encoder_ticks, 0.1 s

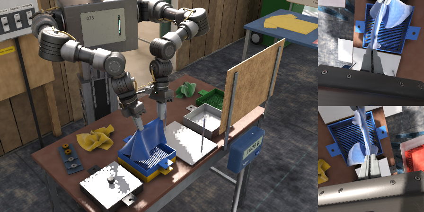R joints 98 8 -109 75 -57 8 54, 633 -31 230, 17 24 -95, 94 25 23, 2. L joints 98 14 -105 90 -66 -7 89, 604 78 230, 28 -12 -95, -94 -25 -24, 2. Torso joints 827. Base. Camera 1642 -436 1049, -75 36 -55, 43 90 1
3164,2142,804,2901,1397,2141,2664,2,3159,2212,850,3077,1300,1974,3065,2,827,0,0,2048

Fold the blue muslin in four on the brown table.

3153,2101,783,2794,1411,2185,2596,0,3149,2204,844,3015,1310,1982,3035,0,827,0,0,2048
